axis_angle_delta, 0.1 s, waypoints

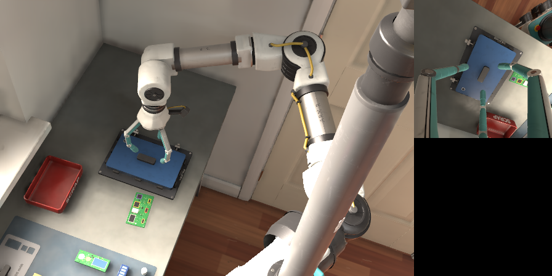R 556 -99 862, -1 -1 -100, -49 87 0, 81, tips 0 -46 199, 41 24 200, -41 24 200. Camera -29 344 2037, 37 -42 -83, -62 -77 11

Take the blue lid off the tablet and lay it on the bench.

position: 1.0 3.1 -2.5; rotation: 0.25 -0.22 0.94 3.0; gripper: 6.1; thumb: 0.0 1.2 -2.2; index: -1.1 -0.6 -1.9; middle: 1.0 -0.6 -1.8
